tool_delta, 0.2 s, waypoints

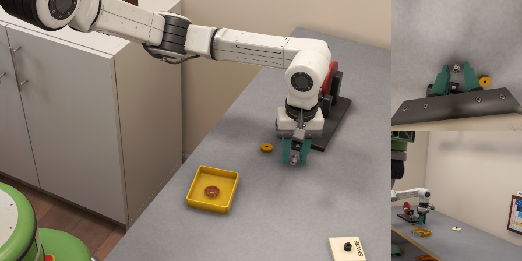R 230 894 1017, 0 100 0, -100 0 -1, 30. Base. Camera 914, 1 63 78, 100 -1 0

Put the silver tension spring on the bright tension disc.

R500500500500500500497 B500500500
